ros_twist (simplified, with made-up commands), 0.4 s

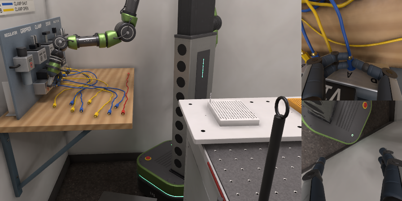R 5 -217 624, 37 16 -92, 78 48 40, 126, tips 0 -75 146, 12 74 147, -12 74 147. L 299 680 909, 33 -3 -94, -57 79 -23, 4, tips 0 9 125, 12 -13 131, -12 -13 131. Base. Camera -998 1221 1346, 67 -65 -37, -70 -71 -1

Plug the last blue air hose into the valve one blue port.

right_twist: {linear: {x: 0.000, y: -0.001, z: 0.000}, angular: {x: 0.00, y: 0.00, z: 0.00}}
right_gripper: {position: 0.126}
right_thumb: {thumb_x: 0.000, thumb_y: 0.000, thumb_z: 0.000}
right_index: {index_x: 0.000, index_y: 0.000, index_z: 0.000}
right_middle: {middle_x: 0.000, middle_y: 0.000, middle_z: 0.000}
left_twist: {linear: {x: 0.000, y: 0.001, z: 0.000}, angular: {x: 0.00, y: 0.00, z: 0.00}}
left_gripper: {position: 0.018}
left_thumb: {thumb_x: 0.000, thumb_y: 0.050, thumb_z: 0.025}
left_index: {index_x: 0.000, index_y: -0.037, index_z: 0.015}
left_middle: {middle_x: 0.000, middle_y: -0.039, middle_z: 0.015}
cmd_vel: {linear: {x: -0.001, y: -0.001}, angular: {z: 0.000}}
